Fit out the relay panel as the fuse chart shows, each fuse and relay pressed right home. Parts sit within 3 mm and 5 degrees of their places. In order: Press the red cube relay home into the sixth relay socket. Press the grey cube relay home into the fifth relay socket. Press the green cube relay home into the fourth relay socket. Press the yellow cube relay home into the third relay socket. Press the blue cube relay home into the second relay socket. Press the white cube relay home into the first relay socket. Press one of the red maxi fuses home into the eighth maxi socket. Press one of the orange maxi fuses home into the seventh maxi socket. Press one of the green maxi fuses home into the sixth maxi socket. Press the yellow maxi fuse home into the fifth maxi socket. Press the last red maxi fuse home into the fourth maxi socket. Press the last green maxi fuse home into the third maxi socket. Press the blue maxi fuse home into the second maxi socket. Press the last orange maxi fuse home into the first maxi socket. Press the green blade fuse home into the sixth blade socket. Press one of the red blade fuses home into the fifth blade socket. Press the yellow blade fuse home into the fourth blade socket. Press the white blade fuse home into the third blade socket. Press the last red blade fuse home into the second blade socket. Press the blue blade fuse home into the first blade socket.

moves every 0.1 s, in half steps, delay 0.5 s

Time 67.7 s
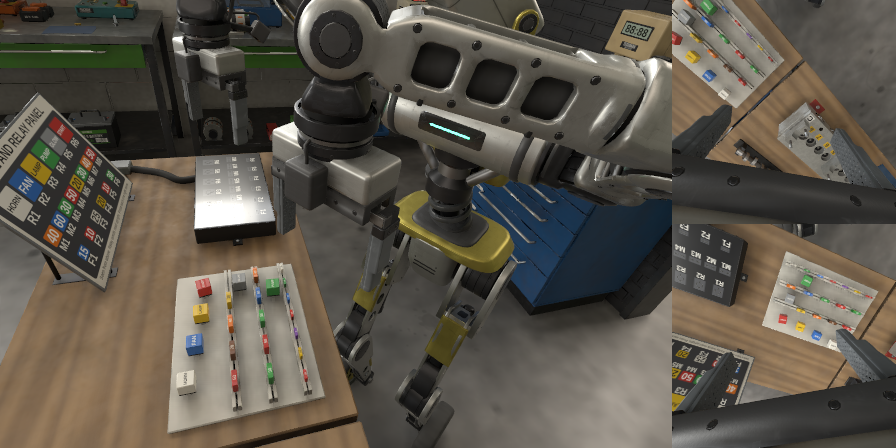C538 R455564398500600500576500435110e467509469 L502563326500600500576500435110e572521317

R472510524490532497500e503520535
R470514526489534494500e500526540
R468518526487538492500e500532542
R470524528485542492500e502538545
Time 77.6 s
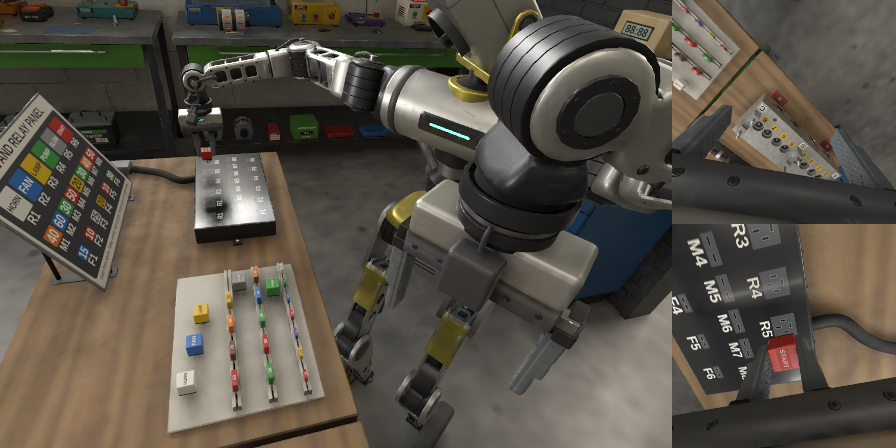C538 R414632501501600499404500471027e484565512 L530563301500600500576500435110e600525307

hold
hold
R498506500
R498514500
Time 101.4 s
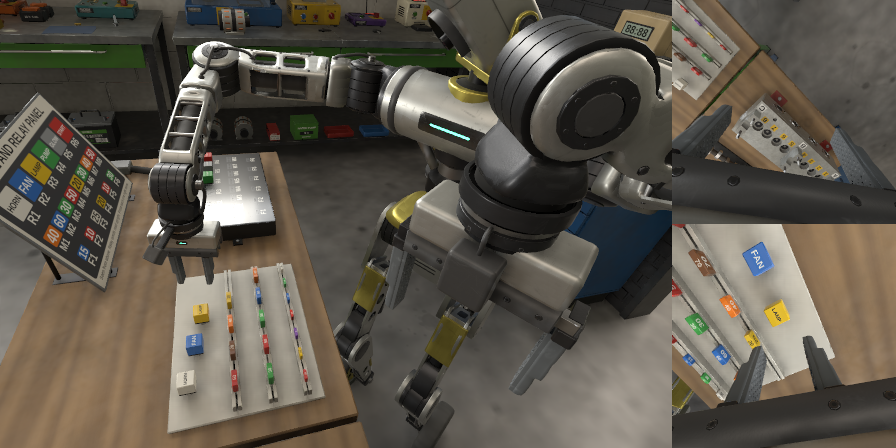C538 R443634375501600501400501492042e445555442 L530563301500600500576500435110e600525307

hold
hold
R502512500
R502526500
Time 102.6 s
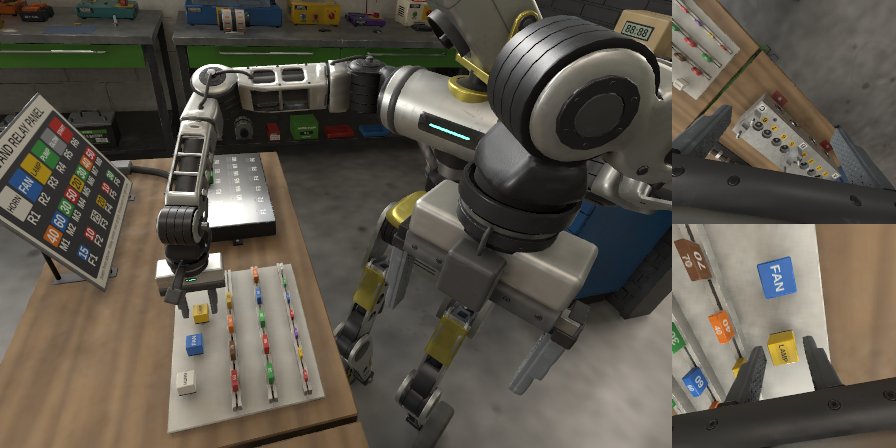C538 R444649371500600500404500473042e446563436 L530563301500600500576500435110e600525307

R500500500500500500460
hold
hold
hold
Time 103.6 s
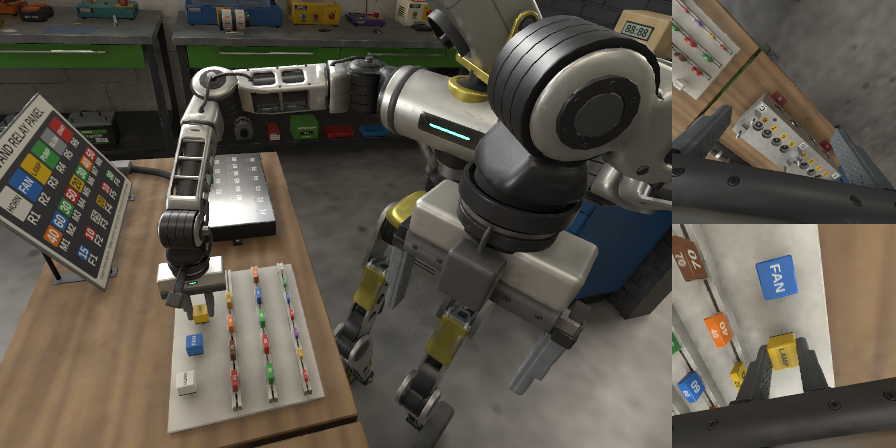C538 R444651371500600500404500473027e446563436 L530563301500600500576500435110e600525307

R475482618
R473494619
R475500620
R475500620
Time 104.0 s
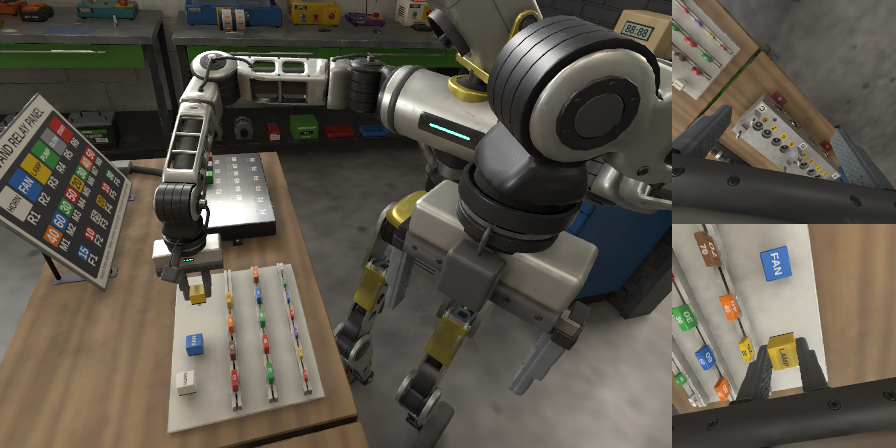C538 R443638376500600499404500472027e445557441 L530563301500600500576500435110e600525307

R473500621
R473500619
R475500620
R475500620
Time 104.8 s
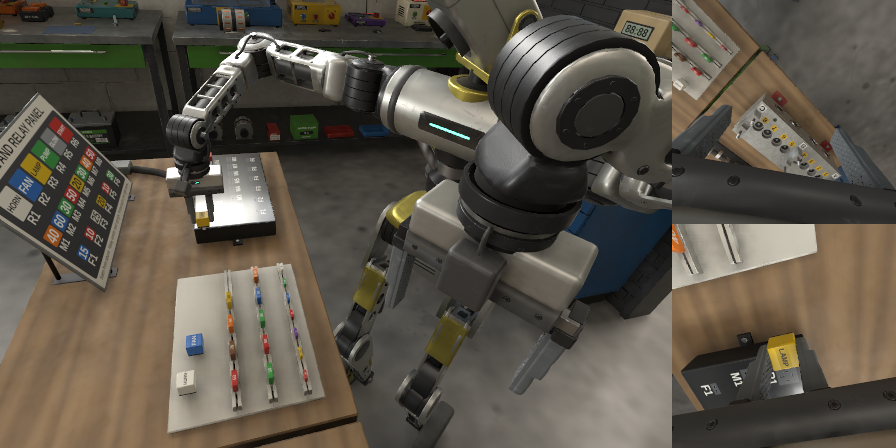C538 R431634428500600499404500472027e458558489 L530563301500600500576500435110e600525307

R484508570
R488512555
R493516533
R496514514
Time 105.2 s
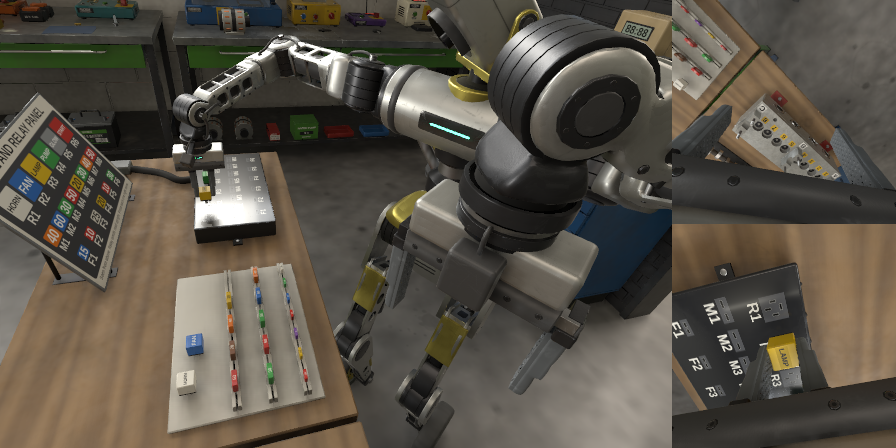C538 R426634454500600499404500473027e472561505 L530563301500600500576500435110e600525307

R500508502
hold
hold
R500500500500502500500
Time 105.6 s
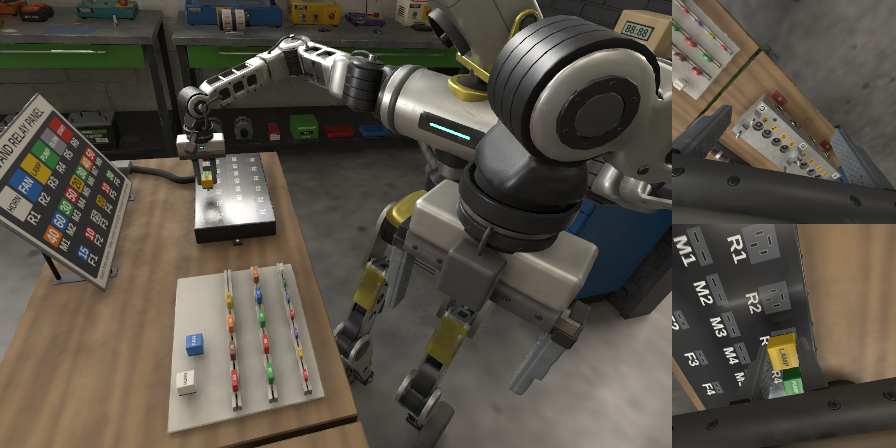C538 R423637469500600500404500473027e479562510 L530563301500600500576500435110e600525307

hold
hold
R498504498
R498508498
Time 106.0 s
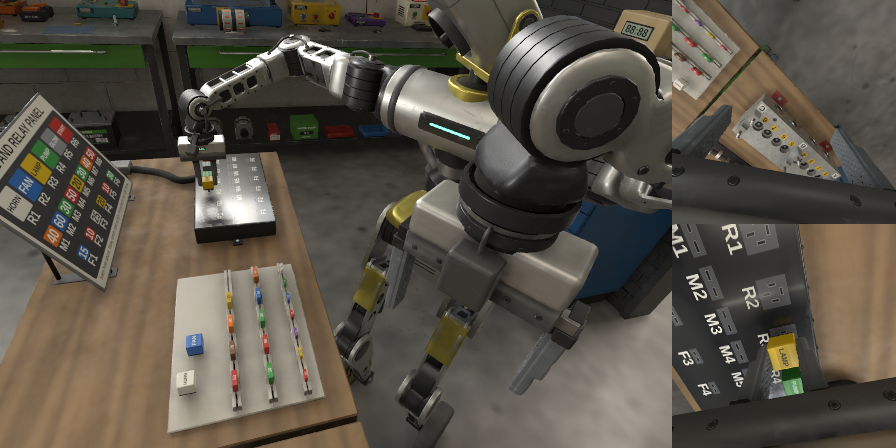C538 R423638470500600500404500472027e479562510 L530563301500600500576500435110e600525307

R498510500
R500512500
R500516500
R500518500e498508498
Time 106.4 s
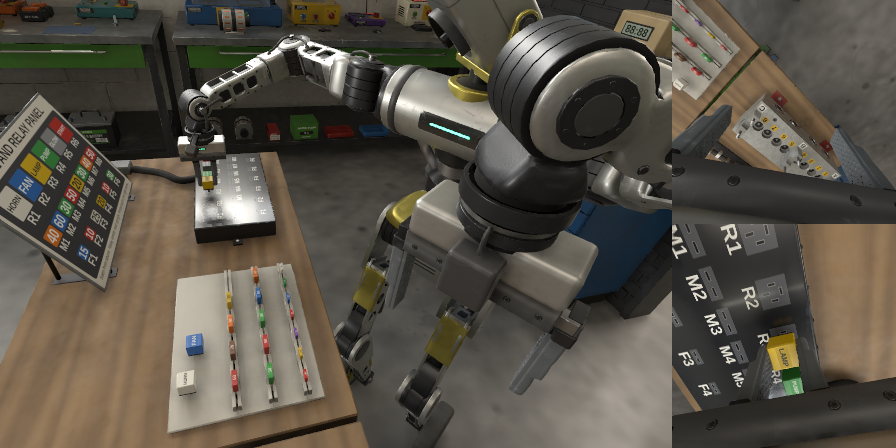C538 R423638470500600500404500473027e479562510 L530563301500600500576500435110e600525307

R500520500
R500524500
hold
hold
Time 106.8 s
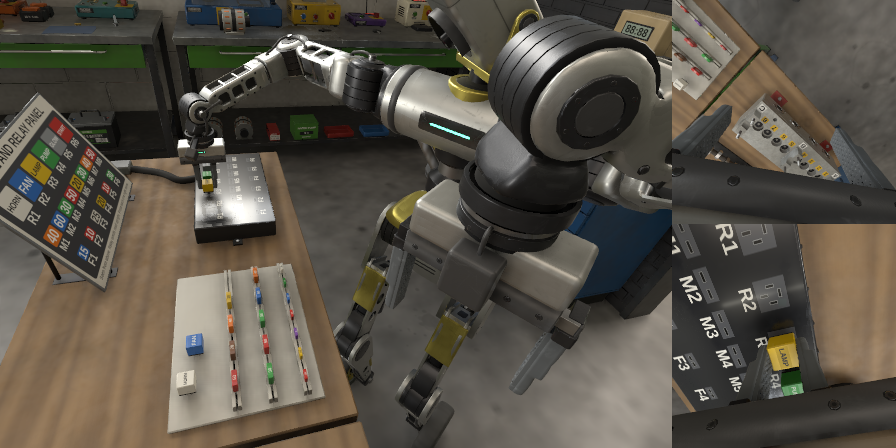C538 R422640470500600500404500473027e478561509 L530563301500600500576500435110e600525307

R500510500
R500504500
hold
R500502500
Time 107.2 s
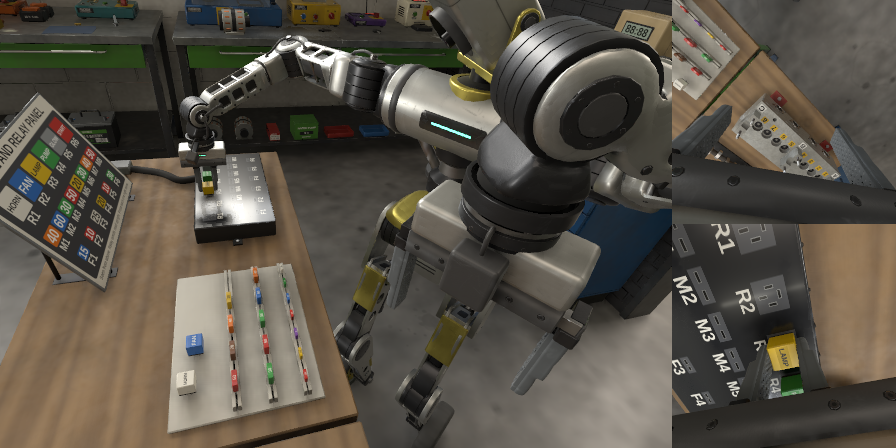C538 R422643470500600500404500473027e477562509 L530563301500600500576500435110e600525307

hold
hold
R500502500500498500515
R500500500
R500500500500500500500
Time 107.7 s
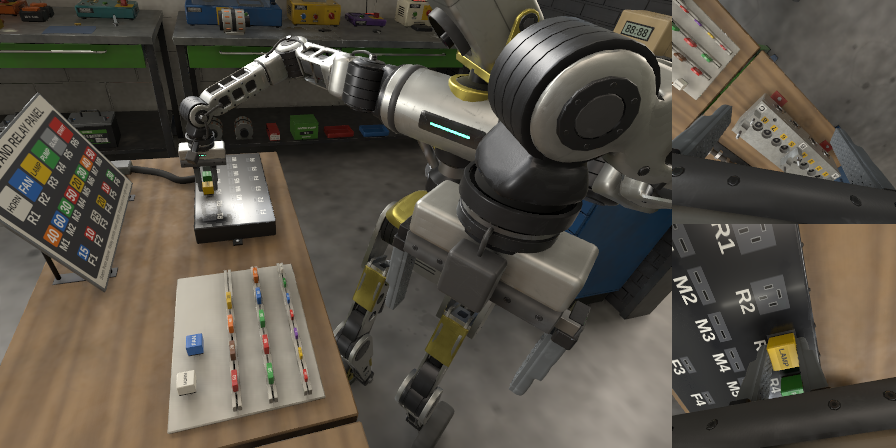C538 R422643470500600500404500473027e477562509 L530563301500600500576500435110e600525307

hold
R500498500
R500496500
R500486500
R501474494
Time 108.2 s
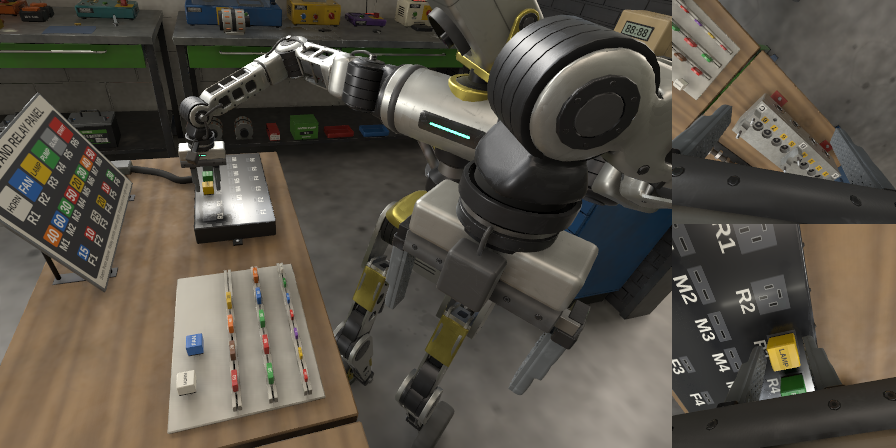C538 R422643470500600500404500473042e477562509 L530563301500600500576500435110e600525307

R506468469
R513468437
R517478407
R522490388
R525496380
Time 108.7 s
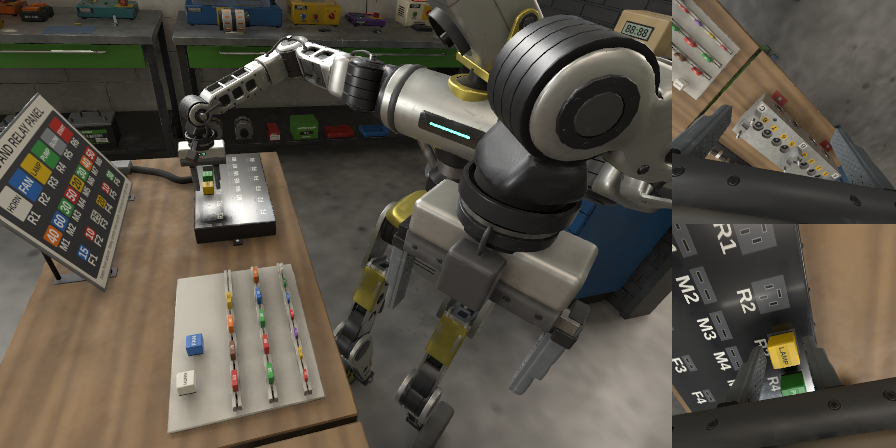C538 R422641470500600500404500473042e478562509 L530563301500600500576500435110e600525307

R525498378
R523500378
R523500378
R525500380
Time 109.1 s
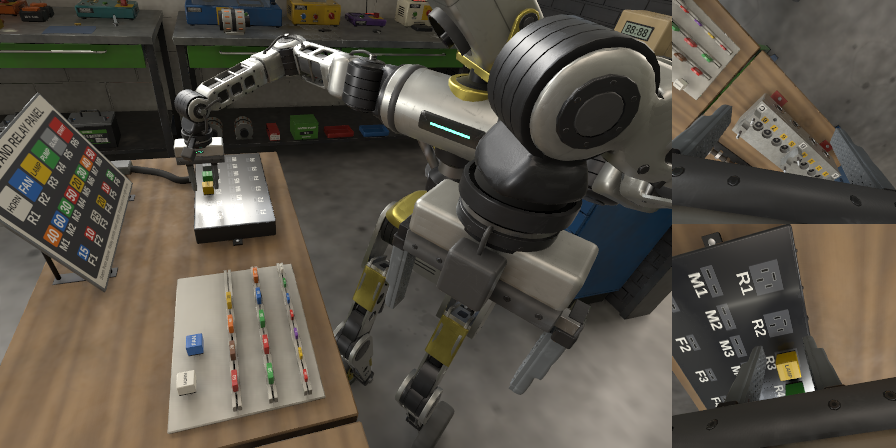C538 R424635460500600500404500473042e474561506 L530563301500600500576500435110e600525307

R525500380e450484400 Le500502500
R523498378
R523498380
R525500380
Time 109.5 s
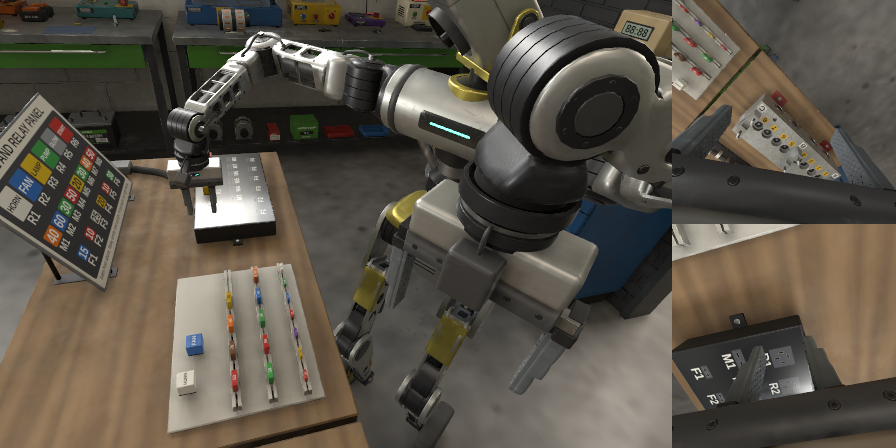C538 R430634430500600500404500473042e460558492 L530563301500600500576500435110e600525307

R525500380
R523502380
R523504384e506504384
R523512396e514504399
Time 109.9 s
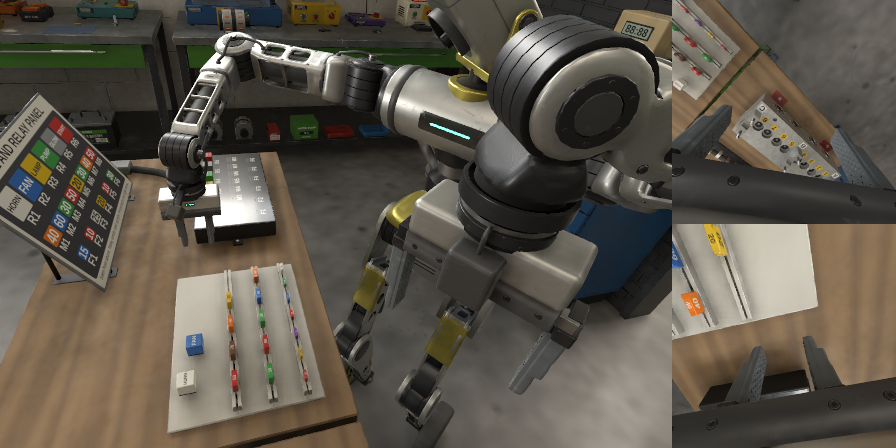C538 R435634406500600500404500473042e448555469 L530563301500600500576500435110e600525307

R518520414
R511530437
R508534459
R503530480
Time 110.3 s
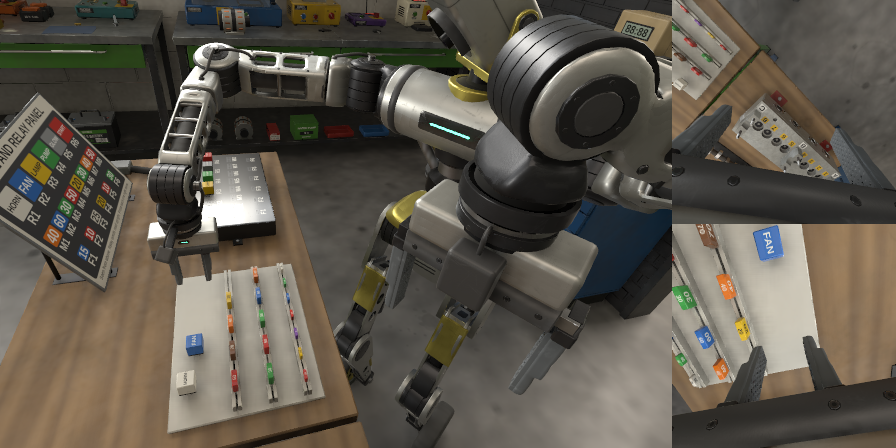C538 R441634376500600501404500473042e445555444 L530563301500600500576500435110e600525307

R501520492
R500510500
hold
hold
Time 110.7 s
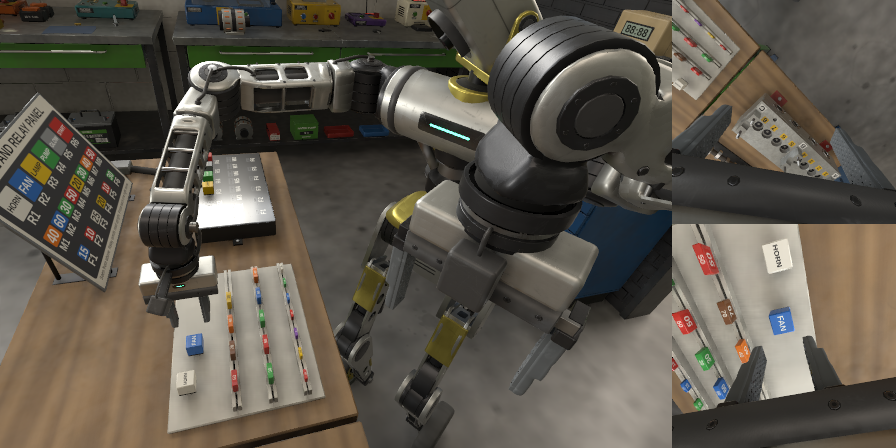C538 R445639356500600501404501473042e449558424 L530563301500600500576500435110e600525307

hold
R500514498
R500526498
R500530500
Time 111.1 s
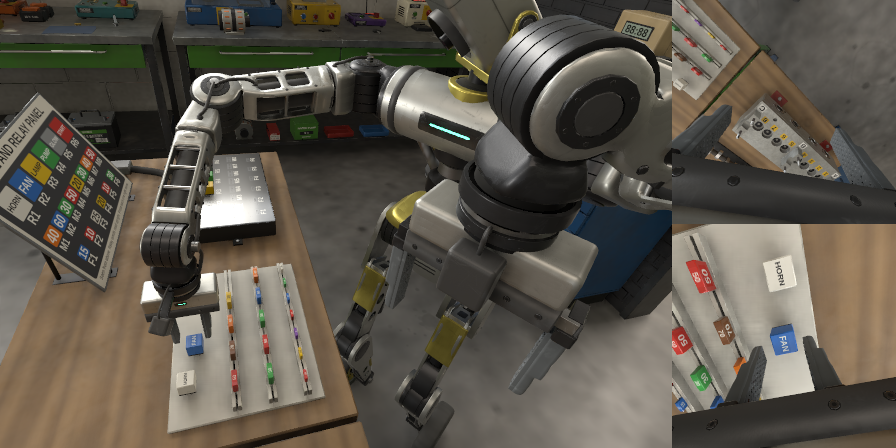C538 R446643353500600500404500473042e450561420 L530563301500600500576500435110e600525307

R500528500
R500520500
R500510500
R500504500
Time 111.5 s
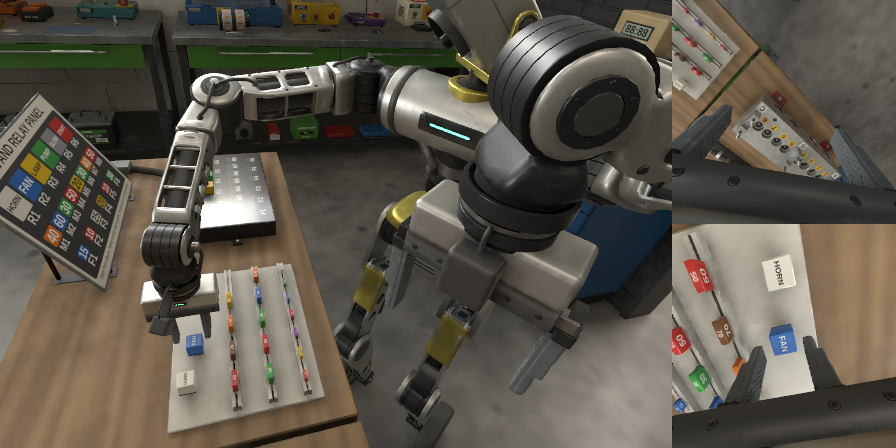C538 R446645353500600500404500473042e450562420 L530563301500600500576500435110e600525307

hold
hold
R500500500500498500460
R500500500500498500460
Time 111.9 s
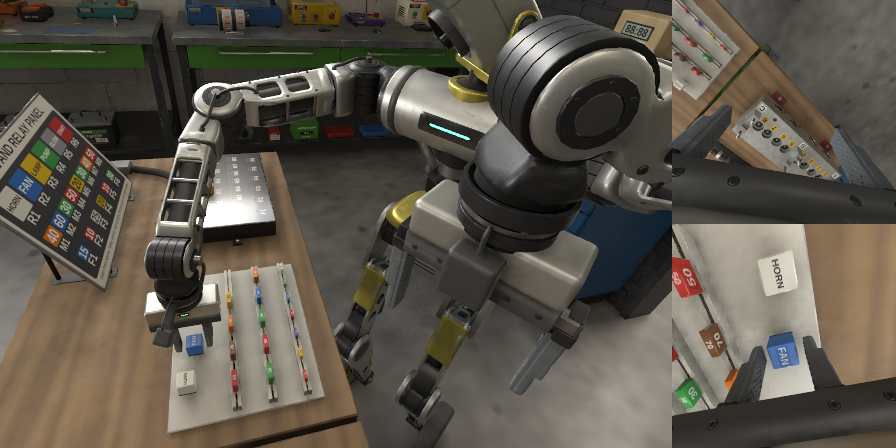C538 R446650353500600500404500473042e451565419 L530563301500600500576500435110e600525307

R500500500500500500463
hold
hold
hold
R500486500
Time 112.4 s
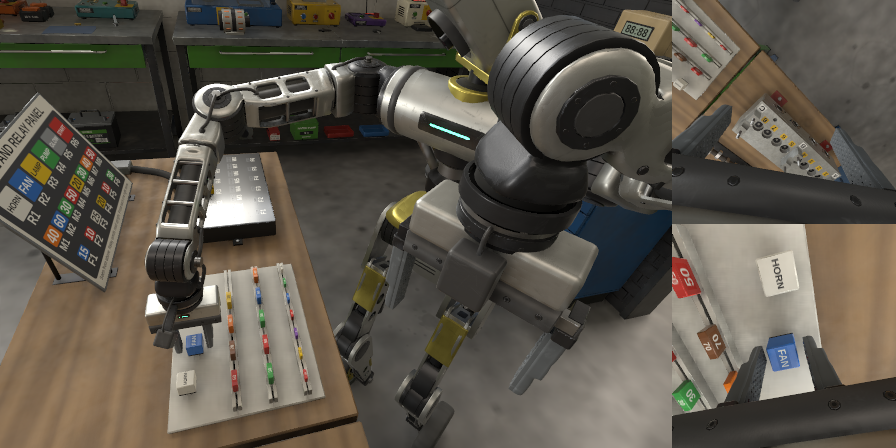C538 R446651353500600500404500473042e451566419 L530563301500600500576500435110e600525307

R500468502
R498444514
R493430533
R486440571
R479462604
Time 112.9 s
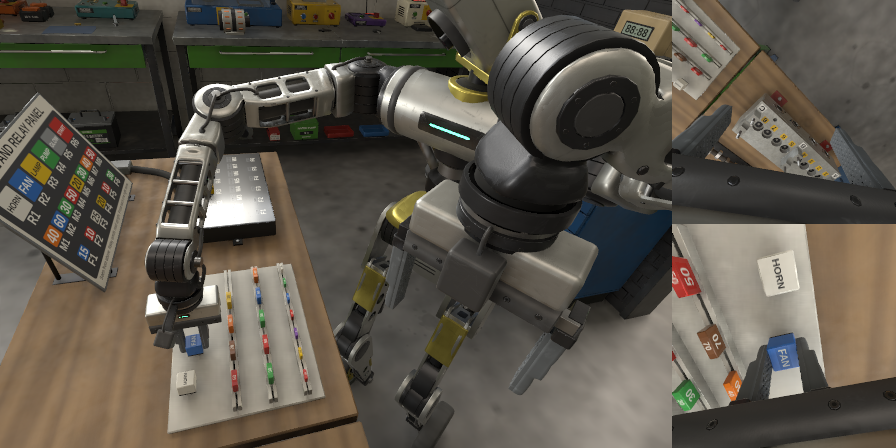C538 R446651353500600500404500472027e451566419 L530563301500600500576500435110e600525307

R477482620
R476494624e495486619
R476500624
R476502624
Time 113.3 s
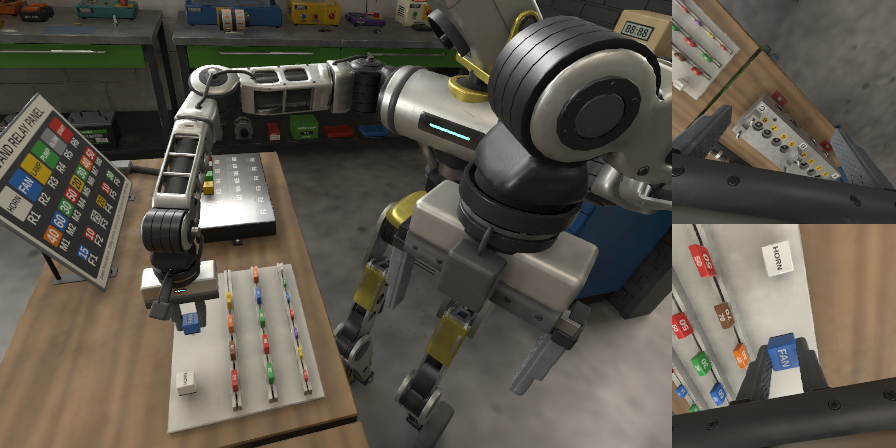C538 R445638359500600500404500472027e448559425 L530563301500600500576500435110e600525307

R476502624
R476502624
R476502624
R477500622
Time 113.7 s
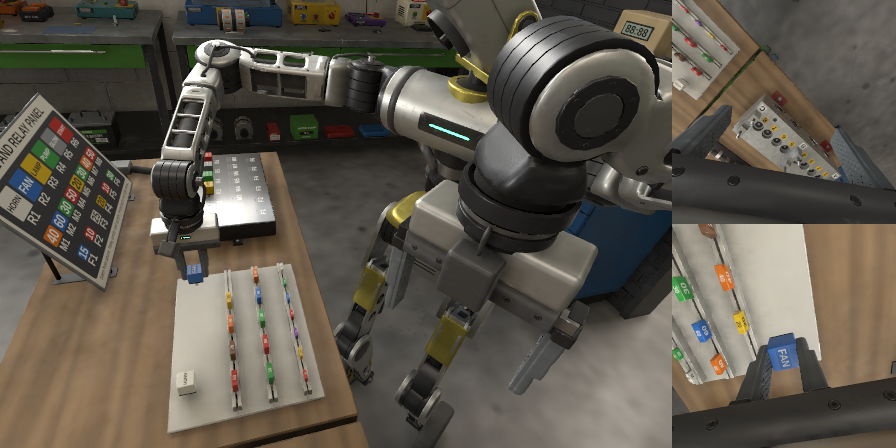C538 R440634385500600499404500472027e445554450 L530563301500600500576500435110e600525307

R477500622502502500500
R477502620
R480504610
R483506594
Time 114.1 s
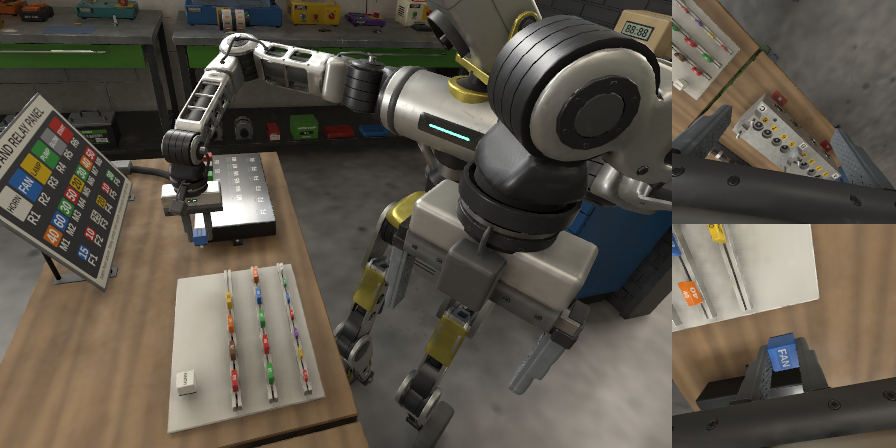C538 R434635413500600499404500472027e451556476 L530563301500600500576500435110e600525307

R485508575
R490512557
R493514533500500500500
R496516514
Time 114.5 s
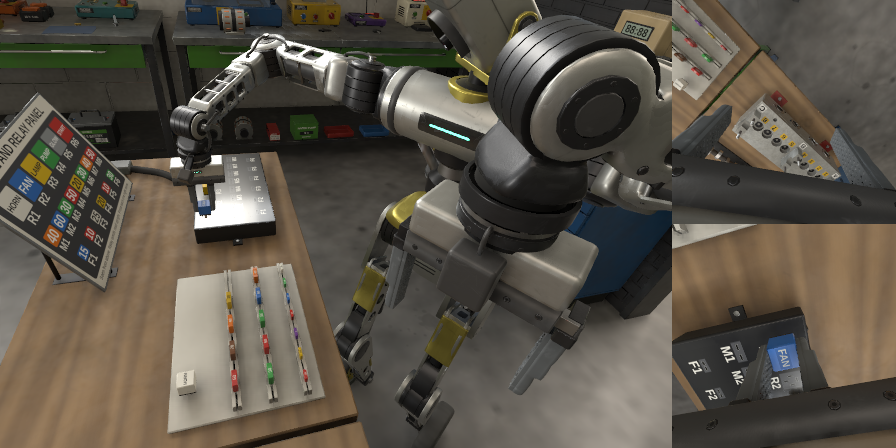C538 R429635440500600500404500473027e464560497 L530563301500600500576500435110e600525307

hold
R500502500
hold
hold
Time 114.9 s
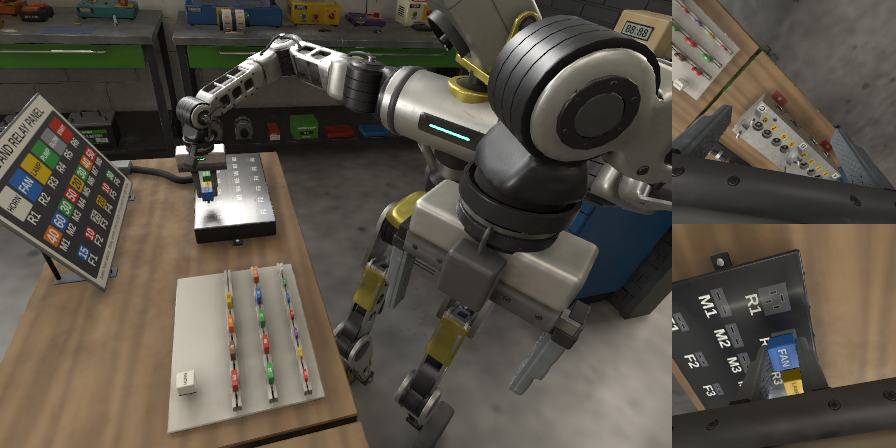C538 R427637455500600500404500473027e473561506 L530563301500600500576500435110e600525307

R500504500
R500508500
R500510500
R498512500e497506495
R498516500e498506498
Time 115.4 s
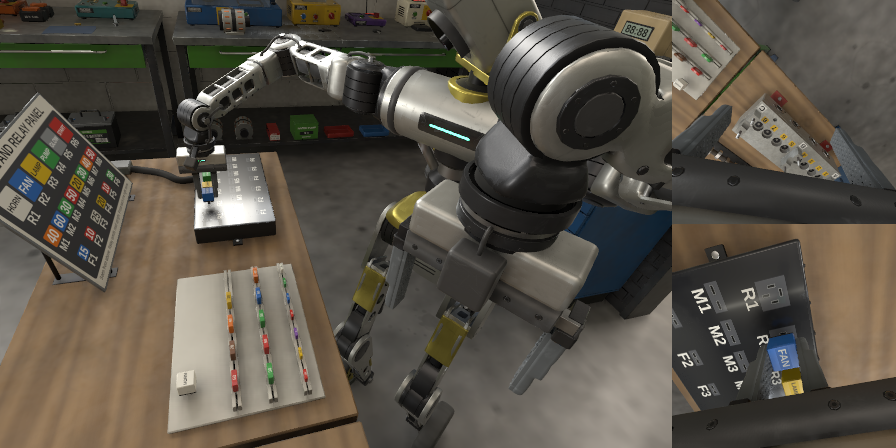C538 R426639456500600500404500473027e473561506 L530563301500600500576500435110e600525307

R500518500
R500520500
R502524500
R502522500
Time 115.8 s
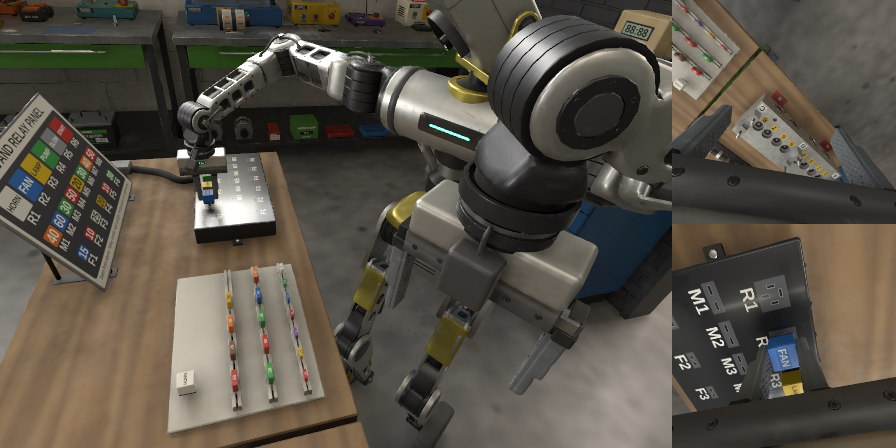C538 R426640456500600500404500473027e473561506 L530563301500600500576500435110e600525307

hold
R500510500
R500504500
hold
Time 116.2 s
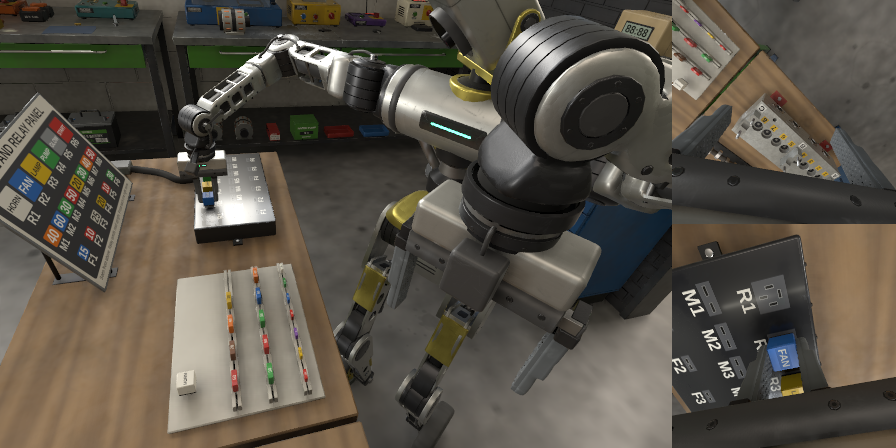C538 R426642456500600500404500473027e472561505 L530563301500600500576500435110e600525307

hold
hold
hold
R500502500500500500515
hold
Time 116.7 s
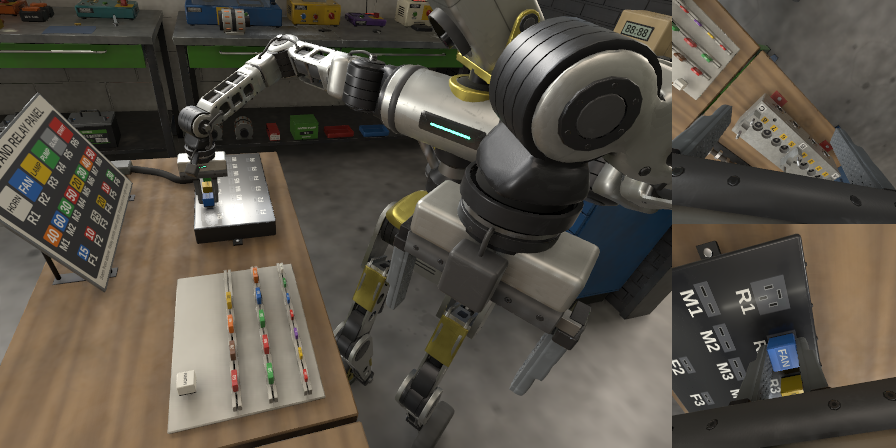C538 R426643456500600500404500473027e472561505 L530563301500600500576500435110e600525307

R500500500
hold
hold
R500496500
R500484500
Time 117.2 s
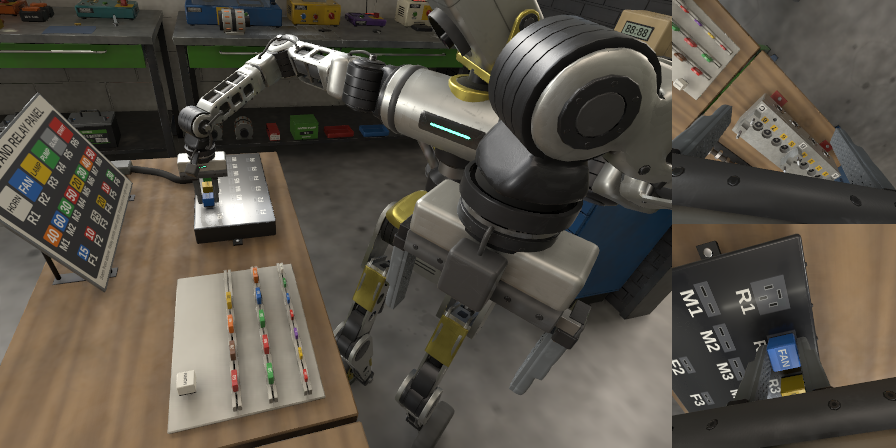C538 R426643456500600500404500473041e472561505 L530563301500600500576500435110e600525307

R501472494
R507466467
R512468433
R516480401
R521490382
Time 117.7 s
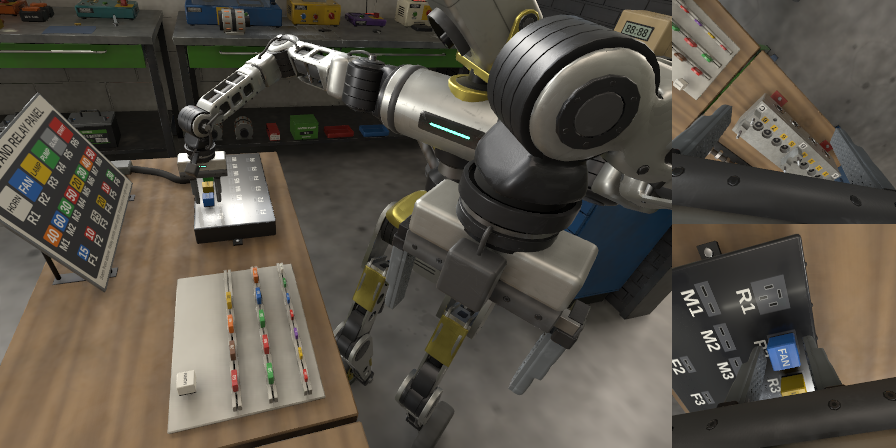C538 R426642456500600500404500473042e472561505 L530563301500600500576500435110e600525307

R522496376
R522500376
R522500376
R522500376e448482394 Le500502500
